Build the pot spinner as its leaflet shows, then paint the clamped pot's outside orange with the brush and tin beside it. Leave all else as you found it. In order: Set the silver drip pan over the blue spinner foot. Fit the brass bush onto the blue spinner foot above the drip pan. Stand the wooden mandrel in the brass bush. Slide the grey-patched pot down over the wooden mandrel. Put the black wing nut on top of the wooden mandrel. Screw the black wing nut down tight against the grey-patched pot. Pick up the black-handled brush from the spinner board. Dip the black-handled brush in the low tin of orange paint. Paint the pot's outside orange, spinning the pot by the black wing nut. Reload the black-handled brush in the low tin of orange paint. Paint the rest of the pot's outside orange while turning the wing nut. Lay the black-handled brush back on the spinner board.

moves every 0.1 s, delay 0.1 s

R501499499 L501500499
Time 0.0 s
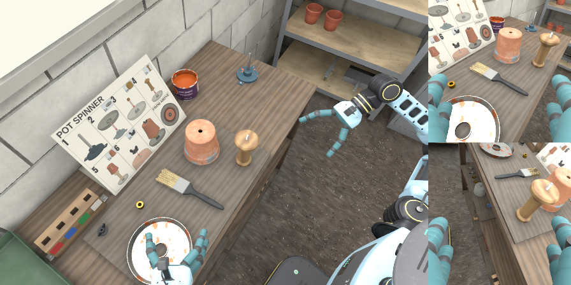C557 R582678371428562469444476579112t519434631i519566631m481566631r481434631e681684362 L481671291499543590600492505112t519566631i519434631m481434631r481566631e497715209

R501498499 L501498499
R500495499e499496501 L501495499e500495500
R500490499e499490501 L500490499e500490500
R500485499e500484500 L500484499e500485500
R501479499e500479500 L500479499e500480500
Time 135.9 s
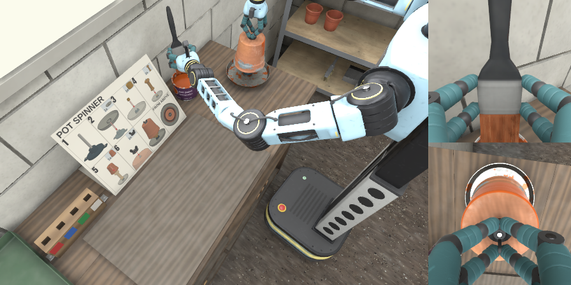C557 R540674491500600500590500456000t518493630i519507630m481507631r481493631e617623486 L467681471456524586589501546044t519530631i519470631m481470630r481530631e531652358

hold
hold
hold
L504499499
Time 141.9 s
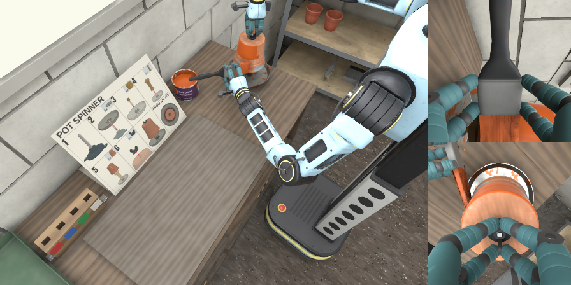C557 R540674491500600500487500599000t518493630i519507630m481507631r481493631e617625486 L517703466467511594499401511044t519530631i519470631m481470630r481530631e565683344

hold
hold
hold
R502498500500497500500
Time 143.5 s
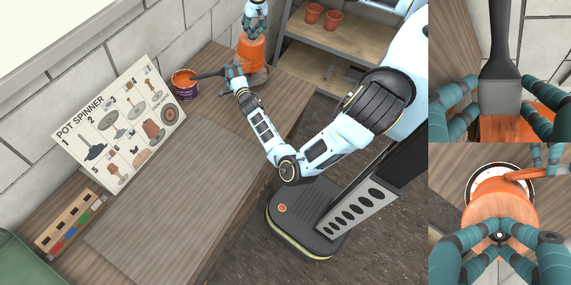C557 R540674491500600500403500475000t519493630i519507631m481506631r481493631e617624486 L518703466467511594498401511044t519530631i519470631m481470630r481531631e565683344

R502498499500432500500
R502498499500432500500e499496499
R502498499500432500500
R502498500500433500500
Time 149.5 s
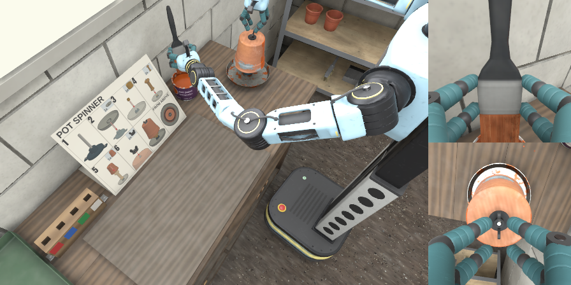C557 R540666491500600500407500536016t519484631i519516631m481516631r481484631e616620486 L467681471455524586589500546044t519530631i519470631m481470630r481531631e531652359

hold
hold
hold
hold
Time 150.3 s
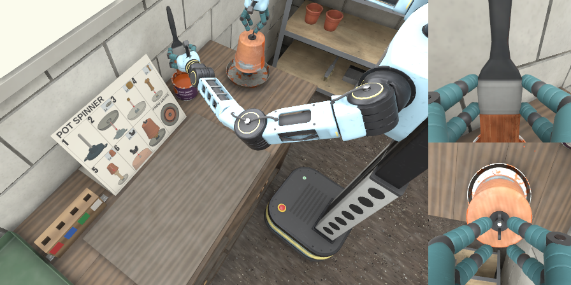C557 R540667491500600500407500536016t519484631i519516631m481516631r481484631e617620486 L467682471455524586589500546044t519530631i519470631m481470630r481531631e531653359

R502518498 L505531494
R502513499 L506533492499500500500
L507533491
L507530492
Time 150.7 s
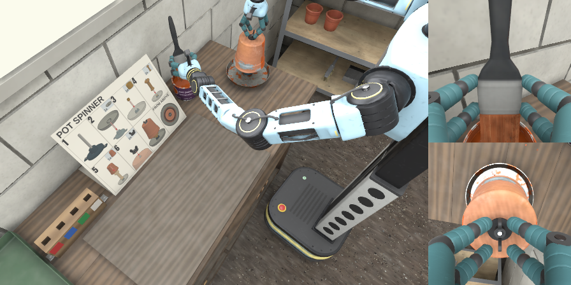C557 R540673491500600500407500537016t519484631i519516631m481516631r481484631e617623486 L468692470455524586589500546044t519530631i519470631m481470630r481531631e533655361

L506526493
L504516495
hold
L503502499
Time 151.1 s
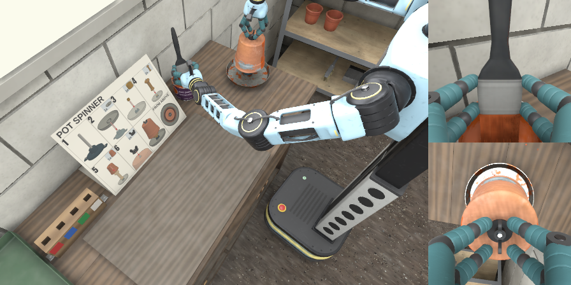C557 R540673491500600500407500537016t519484631i519516631m481516631r481484631e617624486 L469701467455525586589500546044t519530631i519470631m481470630r481531631e535657362

hold
hold
hold
hold
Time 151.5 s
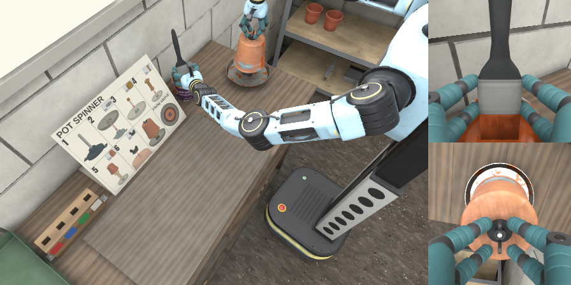C557 R540673491500600500407500537016t519484631i519516631m481516631r481484631e617624486 L469702467455525586589500546044t519530631i519470631m481470630r481531631e535658362

hold
hold
L502498499
hold
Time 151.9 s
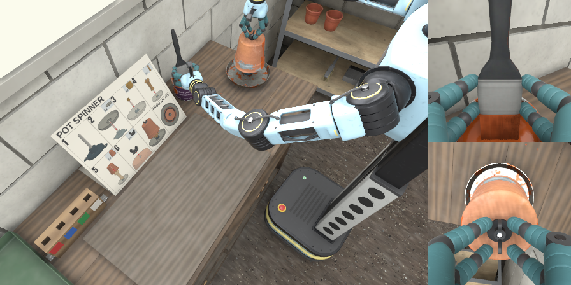C557 R540673491500600500407500537016t519484631i519516631m481516631r481484631e617624486 L469702467455525586589500546044t519530631i519470631m481470630r481531631e535658362

hold
Rt500505500i500495500m500496500r500506499 L501490502
L500481504
Rt500505500r500506500 L499472505
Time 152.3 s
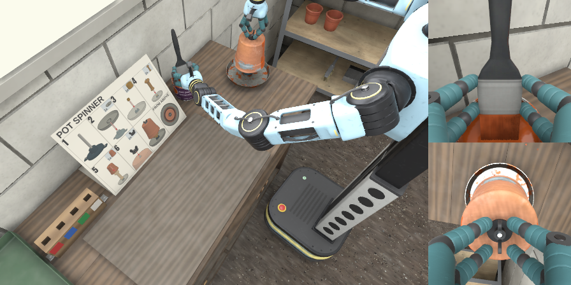C557 R540673491500600500407500537014t519485631i519515631m481515631r481485631e617624486 L469701467455525586589500546044t519530631i519470631m481470630r481531631e535657362

Rt500505500i500495500m500496500r500505500 L499469506
Rt500505500i500495500m500496500r500504500 L499467506
Rt500505500i500495500m500496500r500505500 L499467506
Rt500500499i500501500m500496501r500501500 L500467505501500499500
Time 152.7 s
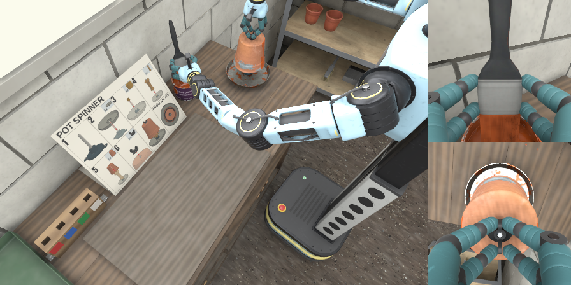C557 R540673491500600500407500537002t519492631i519510631m481511631r481491631e617624486 L468692470455525586589500546044t519530631i519470631m481470630r481531631e533655361

R502500500500504501500t500505498i500493497m500495498r500506497 L503468503502500498500
R502500500500522501500t500514493i500479489m500482490r500519489 L511478499505500492500
R502499500500543500500t500522488i500469480m500471481r500530480 L520488495508499486500
R502499499500559500500t500524486i500467477m500468478r500532478e497500497 L526496492510498481500
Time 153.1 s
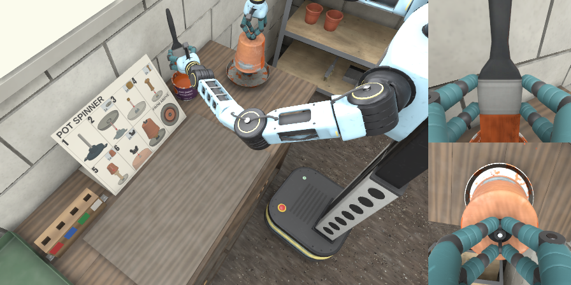C557 R540673491500600500409500542000t519493631i519508631m481509631r481493630e617624486 L468682471456525586589497546044t519530631i519470631m481470630r481531631e531653359

R502499499500566500500t500523486 L529499491511497479500
R502499499500568500500 L529502490512497479500
R502499500500565500500m500468478 L529505490512497479500
R502499500500546500500 L529509491512497479500
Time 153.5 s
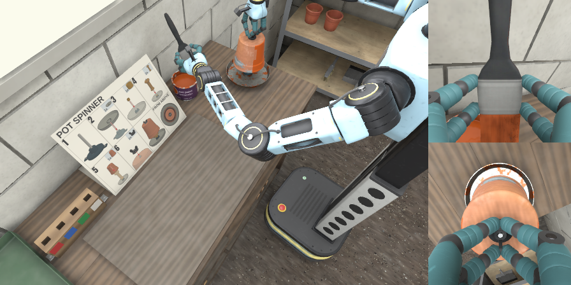C557 R540673491500600500458500591000t519494630i519508631m481508630r481494630e617624486 L476682468459524588584472547044t519530631i519470631m481470630r481531631e535660352

R502499499501525500500 L529511491512498478500
L529513491512498478500
L528513491512498478500
L528514491512497479500
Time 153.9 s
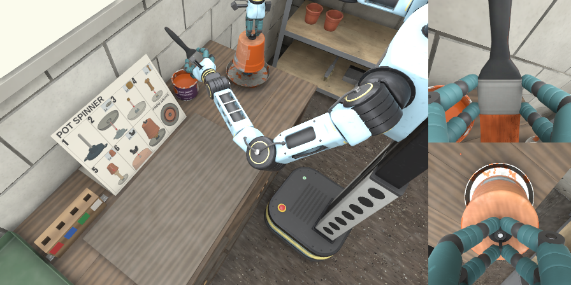C557 R540673491500600500497500600000t519494630i519508631m481508630r481494630e616625486 L485686465462522590572446544044t519530631i519470631m481470630r481531631e541668347

L528514491512497479500
L529515491512497479500
L529515491511497478500
L529515491511497478500
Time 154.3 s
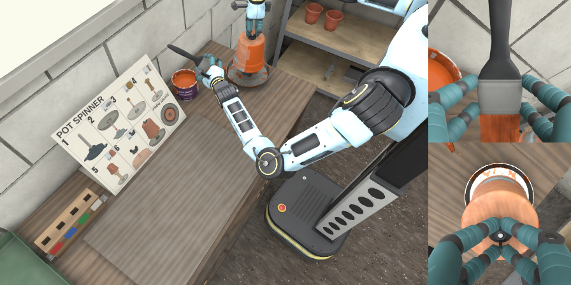C557 R540673491500600501497499600000t519494630i519508631m481508630r481494630e616625486 L494690462464519591554424537044t519530631i519470631m481470630r481531631e549674344

L529515491511497478500t500476493m500535487r500463484
L528515491512497479500
L528515491512498479500
L529515491512498479500
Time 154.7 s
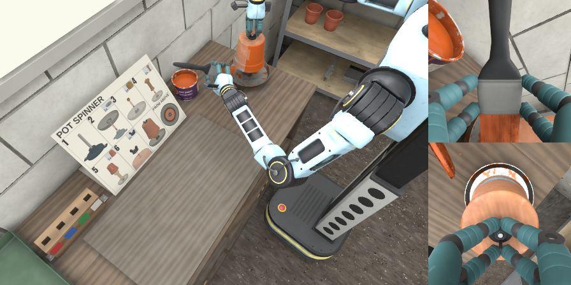C557 R540673491500600501497499600000t519494630i519508631m481508630r481494630e616625486 L503696459465516592532409527044t519530631i519470631m481470630r481530631e557679340

L528514492511498479500
L526512496510498481500
L523510503509498484500
L518507513506499489500
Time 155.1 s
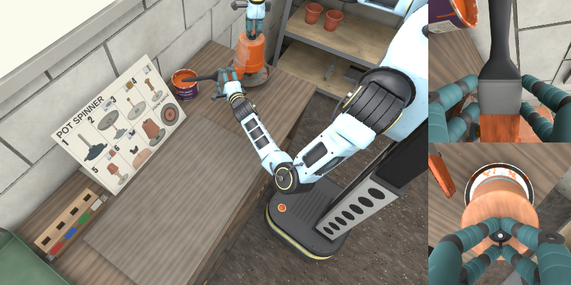C557 R540673491500600501497499600000t519494630i519508631m481508630r481494630e616625486 L512701457466512593508402515044t519530631i519470631m481470630r481530631e561680336

L513503521
L509500524
Rt500522487i500467477m500468477r500530479 L507499521
L505498514
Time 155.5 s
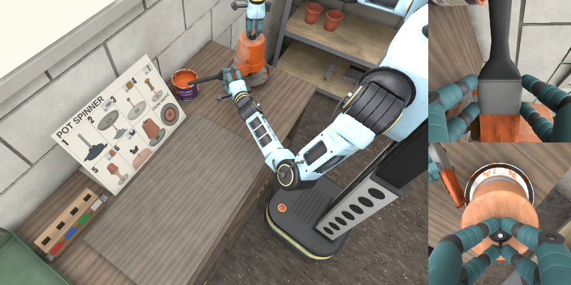C557 R540673491500600501497499600000t519494630i519508631m481508630r481494630e616625485 L516703462466510594498401510044t519530631i519470631m481470630r481530631e563682341

hold
L502499502
hold
L502499501500499500500
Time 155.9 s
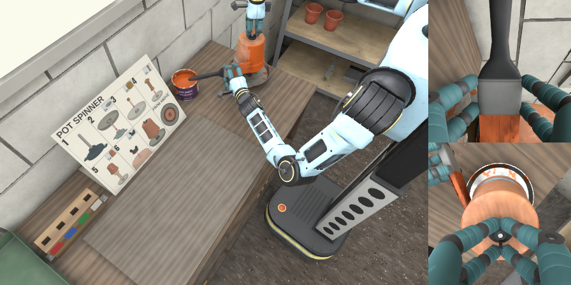C557 R540673490500600501497499600000t519494630i519508631m481508630r481494630e616625486 L517703466467510594499401510044t519530631i519470631m481470630r481530631e564683344

hold
hold
hold
hold
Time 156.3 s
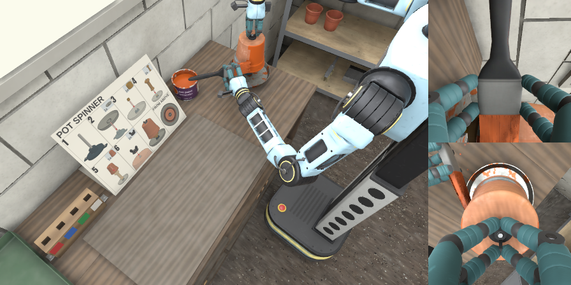C557 R540673491500600501497499600000t519494630i519508631m481508630r481494630e616625486 L517703466466510594499401511044t519530631i519470631m481470630r481530631e565684344

hold
hold
hold
R502499500499479500500e501496499
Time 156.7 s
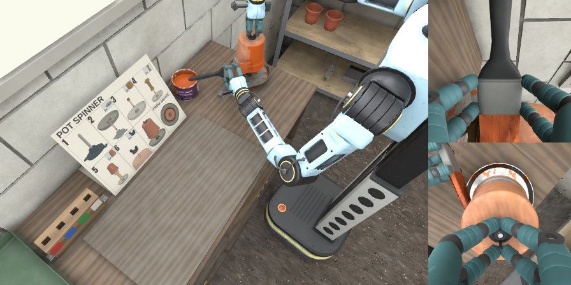C557 R540673491500600501497499600000t519494630i519508631m481508630r481494630e616625485 L517703466466510594499401511044t519530631i519470631m481470630r481530631e565684344

R502499500499457500500
R503499500500439500500
R502498500500433500500
R502499500500431500500
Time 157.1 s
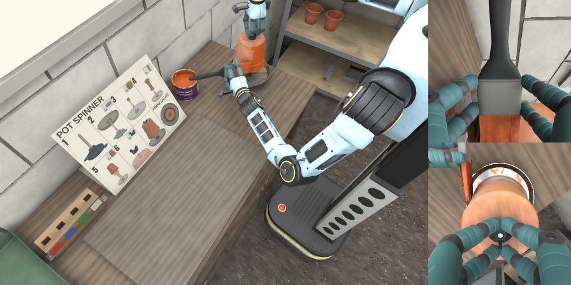C557 R540673491500600500462500592000t519495630i519508631m481507630r481493630e616624486 L518703466467511594498401511044t519530631i519470631m481470630r481530631e565684344

R502499500500430500500e499496500
R502499500500430500500
R502498500500430500500
R502499500500430500500
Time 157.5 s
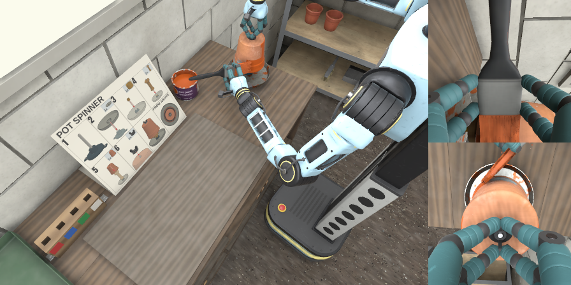C557 R540673491500600500407499538000t519495630i519508631m481507630r481493630e617623486 L517703466467511594498401511044t519530631i519470631m481470630r481530630e565684344

R501499500500430500500
R502499499500430500500
R502499499500431500500e496496498
R501499499500431500500 Le502501503
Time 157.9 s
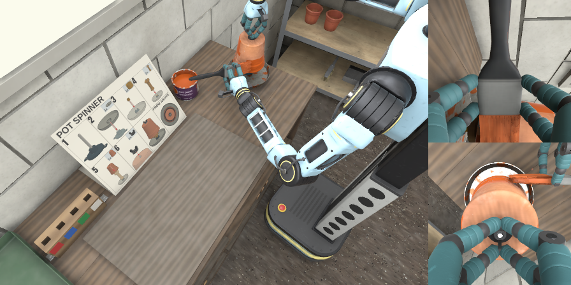C557 R540673491499600500408500461000t519495630i519508631m481507630r481493630e617624486 L517703466467511594498401511044t519530631i519470631m481470630r481530630e565683344

R501499500500431500500
R501499500500430500500
R502499499500430500500
R502499499500430500500e497497498
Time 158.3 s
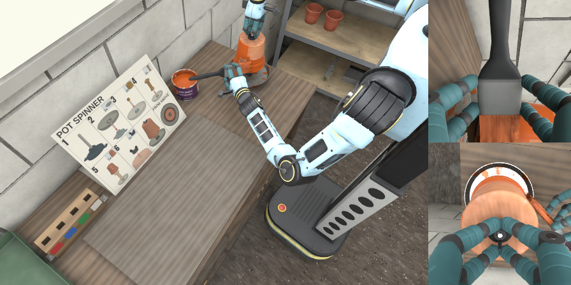C557 R540673491500600499463499407000t519495630i519508631m481507630r481493630e617623486 L517703466467511594498401511044t519530631i519470631m481470630r481530630e565683344

R502499499500434500500
R501499500500452500500t500520488i500466476r500532478
hold
hold
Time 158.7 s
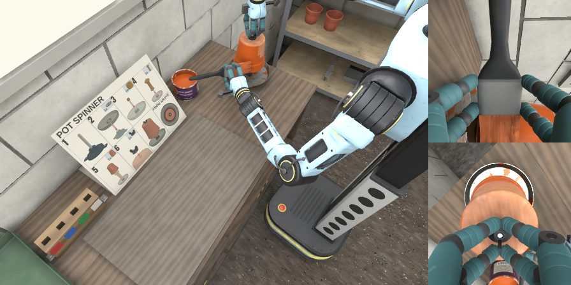C557 R540673491500600499535499406000t519495630i519508631m481507630r481493630e616622486 L517703466467511594498401511044t519530631i519470631m481470630r481530630e565683344

R502499499
hold
hold
hold
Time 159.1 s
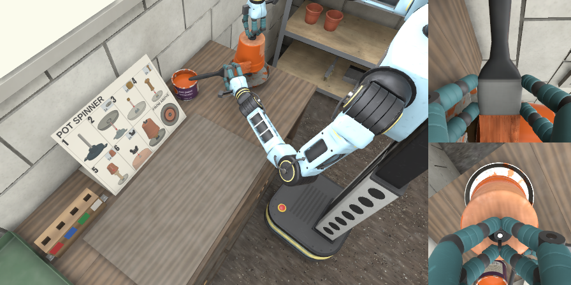C557 R540673491500600499542499409000t519494630i519508631m481507630r481493630e616622486 L517703466467511594498401511044t519530631i519470631m481470630r481530630e565683344

R502499499500499500500
hold
hold
hold
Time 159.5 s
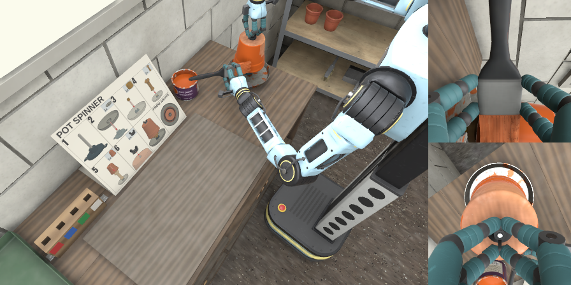C557 R540673491501600500543499410000t519494630i519508631m481507630r481493630e616622486 L517703466467511594498401511044t519530631i519470631m481470630r481530630e565683344

hold
R501499500
hold
hold
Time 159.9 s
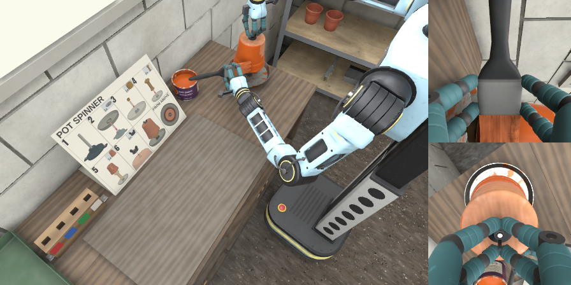C557 R540673491501600500543499410000t519494630i519508631m481507630r481493630e616622486 L517703466467511594498401511044t519530631i519470631m481470630r481530630e565683344

hold
hold
hold
hold
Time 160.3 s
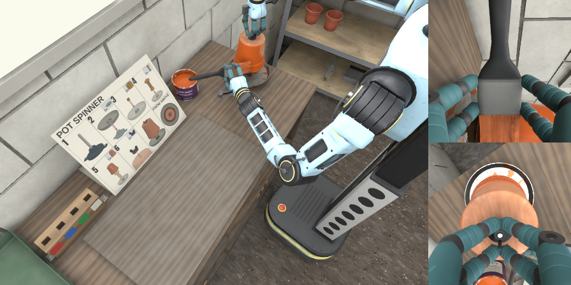C557 R540673491501600500543499410000t519494630i519508631m481507630r481493630e616622486 L517703466467510594498401511044t519530631i519470631m481470630r481530630e565683344

hold
hold
hold
hold
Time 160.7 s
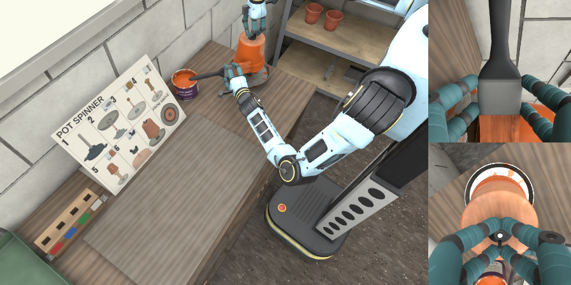C557 R540673491501600500543499410000t519494630i519508631m481507630r481493630e616622486 L517703466467510594498401511044t519530631i519470631m481470630r481530630e565683344

hold
hold
hold
hold
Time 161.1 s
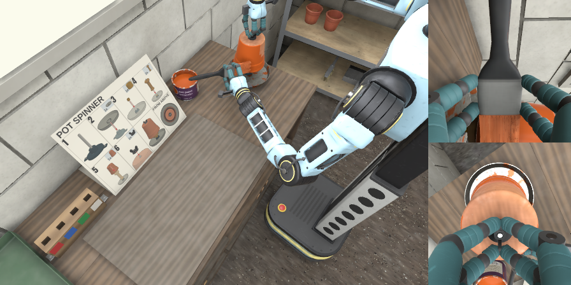C557 R540673491501600500543499410000t519494630i519508631m481507630r481493630e616622486 L517703466467510594498401511044t519530631i519470631m481470630r481530630e565683344

hold
hold
hold
hold
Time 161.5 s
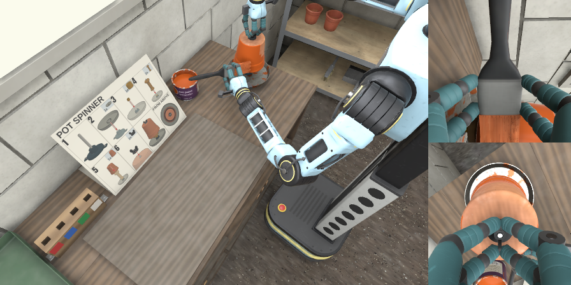C557 R540673491501600500543499410000t519494630i519508631m481507630r481493630e616622486 L517703466467510594498401511044t519530631i519470631m481470630r481530630e565683344

hold
hold
hold
hold
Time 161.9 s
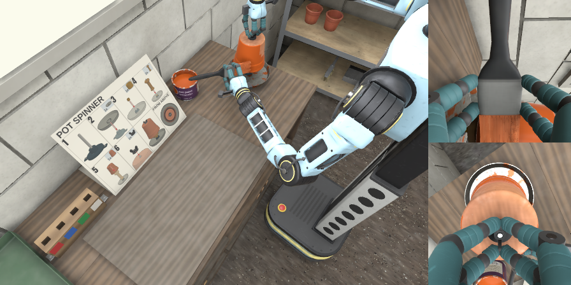C557 R540673491501600500543499410000t519494630i519508631m481507630r481493630e616622486 L517703466467510594498401511044t519530631i519470631m481470630r481530630e565683344

hold
hold
hold
hold
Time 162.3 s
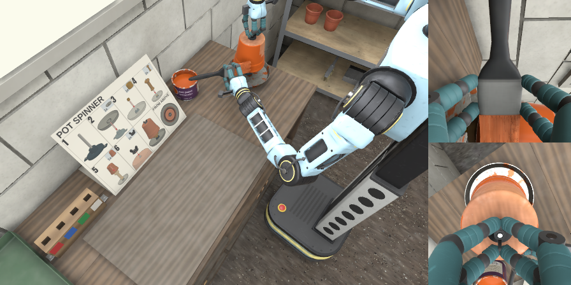C557 R540673491501600500543499410000t519494630i519508631m481507630r481493630e616622486 L517703466467510594498401511044t519530631i519470631m481470630r481530630e565683344

hold
hold
hold
hold
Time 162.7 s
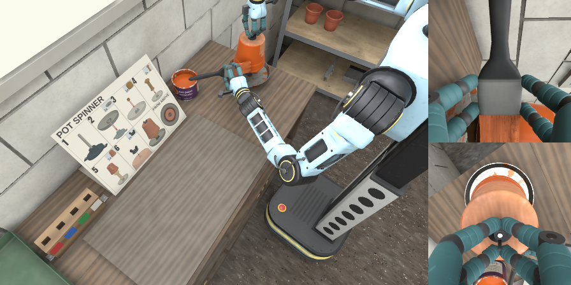C557 R540673491501600500543499410000t519494630i519508631m481507630r481493630e616622486 L517703466467510594498401511044t519530631i519470631m481470630r481530630e565683344

hold
hold
L498500491
L496499481500499501500
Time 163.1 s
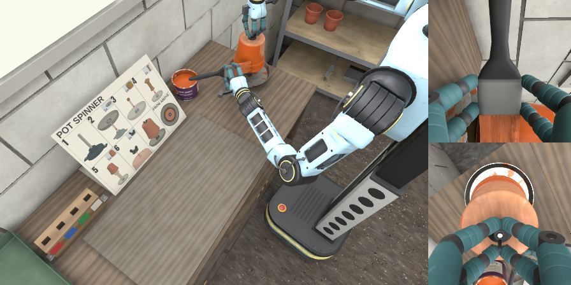C557 R540673491501600500543499410000t519494630i519508631m481507630r481493630e616622486 L517703466467510594498401511044t519530631i519470631m481470630r481530630e565683344

Rt499520489i500465475 L493499473499499502500
L491496472498500504500
L486493481496501509500
L481488493493502515500
